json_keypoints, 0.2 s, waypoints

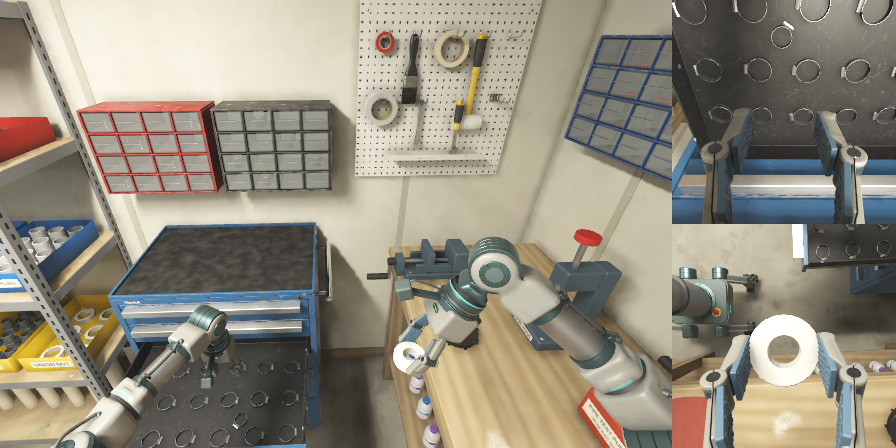R 466 -133 1226, 0 44 -90, 100 3 1, 51. L 649 302 914, 12 1 -99, -1 100 1, 50. Base. Head 0 30. Camera 97 0 1708, 86 0 -51, 0 -100 0
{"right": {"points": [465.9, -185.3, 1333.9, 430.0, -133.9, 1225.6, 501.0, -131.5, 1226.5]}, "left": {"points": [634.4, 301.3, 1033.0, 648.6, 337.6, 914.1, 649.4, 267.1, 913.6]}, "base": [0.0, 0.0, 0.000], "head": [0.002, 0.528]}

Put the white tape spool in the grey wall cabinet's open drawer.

{"right": {"points": [465.9, -185.6, 1355.9, 434.8, -134.1, 1247.6, 496.2, -132.0, 1248.4]}, "left": {"points": [633.7, 300.9, 1054.5, 648.1, 337.2, 935.8, 648.9, 266.8, 935.2]}, "base": [0.1, 0.1, 0.000]}
